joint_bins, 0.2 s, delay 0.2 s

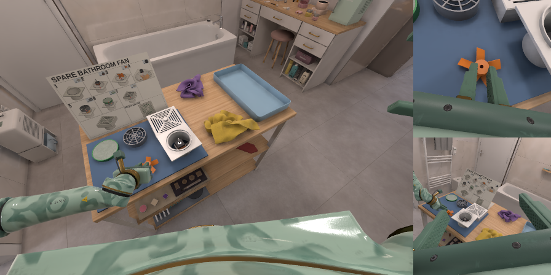R joints -16 48 68 137 -75 87 -75, 277 -320 514, 58 81 -14, 77 -47 43, 110. L joints 42 53 -91 120 14 -78 -67, 400 214 65, 70 -3 -71, -4 -100 -1, 16. Torso joints 429. Base. Camera 110 -8 636, 57 -7 -82, -11 -99 0

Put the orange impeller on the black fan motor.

128 128 128 128 128 128 128 255 128 127 128 126 128 129 128 107 128 128 128 128
